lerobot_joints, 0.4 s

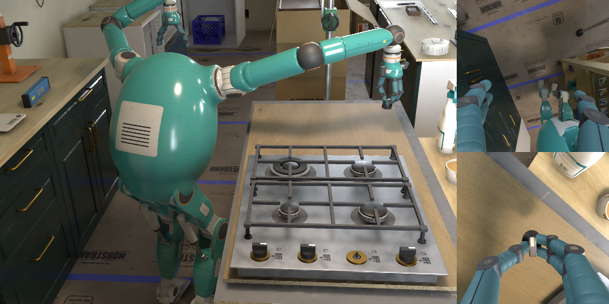R joints 84 124 -74 53 116 -95 74, 260 -767 151, 0 0 -100, -50 -87 0, 5, tips 0 -12 144, 12 10 146, -12 10 146. L joints 120 78 -55 104 -66 115 -29, 446 242 231, 0 1 -100, 0 -100 -1, 126, tips 0 75 145, 12 -74 147, -12 -74 147. Torso joints 387. Base. Camera -1561 -1066 868, 79 41 -45, 44 -90 -5
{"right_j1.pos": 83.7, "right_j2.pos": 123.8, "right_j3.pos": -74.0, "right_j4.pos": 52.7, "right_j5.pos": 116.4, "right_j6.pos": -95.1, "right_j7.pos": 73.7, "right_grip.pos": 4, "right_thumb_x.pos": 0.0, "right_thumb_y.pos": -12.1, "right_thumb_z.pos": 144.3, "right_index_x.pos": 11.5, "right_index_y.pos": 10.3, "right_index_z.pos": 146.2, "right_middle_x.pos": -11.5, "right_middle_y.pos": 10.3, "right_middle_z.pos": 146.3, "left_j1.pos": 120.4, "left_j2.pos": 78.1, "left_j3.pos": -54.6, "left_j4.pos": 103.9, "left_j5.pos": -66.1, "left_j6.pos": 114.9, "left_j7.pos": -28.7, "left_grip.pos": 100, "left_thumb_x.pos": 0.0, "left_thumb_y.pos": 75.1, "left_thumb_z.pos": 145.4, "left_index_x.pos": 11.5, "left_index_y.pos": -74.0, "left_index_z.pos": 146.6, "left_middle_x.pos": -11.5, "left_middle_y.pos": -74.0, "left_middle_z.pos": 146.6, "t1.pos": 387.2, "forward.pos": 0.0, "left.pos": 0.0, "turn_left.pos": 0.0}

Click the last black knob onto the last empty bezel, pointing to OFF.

{"right_j1.pos": 83.6, "right_j2.pos": 123.9, "right_j3.pos": -74.0, "right_j4.pos": 53.1, "right_j5.pos": 116.3, "right_j6.pos": -95.0, "right_j7.pos": 73.8, "right_grip.pos": 0, "right_thumb_x.pos": 0.0, "right_thumb_y.pos": 23.7, "right_thumb_z.pos": 119.2, "right_index_x.pos": 11.5, "right_index_y.pos": -18.3, "right_index_z.pos": 129.2, "right_middle_x.pos": -11.5, "right_middle_y.pos": -18.4, "right_middle_z.pos": 129.3, "left_j1.pos": 120.5, "left_j2.pos": 78.3, "left_j3.pos": -54.5, "left_j4.pos": 104.3, "left_j5.pos": -65.9, "left_j6.pos": 114.8, "left_j7.pos": -28.5, "left_grip.pos": 100, "left_thumb_x.pos": 0.0, "left_thumb_y.pos": 75.1, "left_thumb_z.pos": 145.4, "left_index_x.pos": 11.5, "left_index_y.pos": -74.0, "left_index_z.pos": 146.6, "left_middle_x.pos": -11.5, "left_middle_y.pos": -74.0, "left_middle_z.pos": 146.6, "t1.pos": 387.2, "forward.pos": -39.6, "left.pos": -18.9, "turn_left.pos": -6.5}
